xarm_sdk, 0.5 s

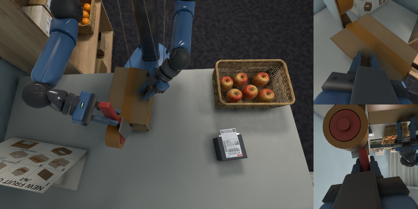R 695 -76 353, 20 85 -49, -98 16 -13, 27. L 561 5 212, 31 -65 -69, -90 -43 -1, 30. Base. Camera 820 75 879, -30 -2 -95, 3 100 -3
right.set_servo_cartesian([695.0, -75.5, 352.8, -164.6, 59.8, -85.8])
right.set_gripper_position(245)
left.set_servo_cartesian([560.6, 5.0, 211.8, -179.5, -46.5, -65.2])
left.set_gripper_position(267)
base.move(0.0, 0.0, 0.0)

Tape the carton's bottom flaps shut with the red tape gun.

right.set_servo_cartesian([691.1, -74.9, 375.1, -166.5, 60.1, -87.4])
right.set_gripper_position(4)
left.set_servo_cartesian([557.3, 4.8, 199.8, -179.9, -45.2, -64.9])
base.move(-0.3, 0.0, 0.0)
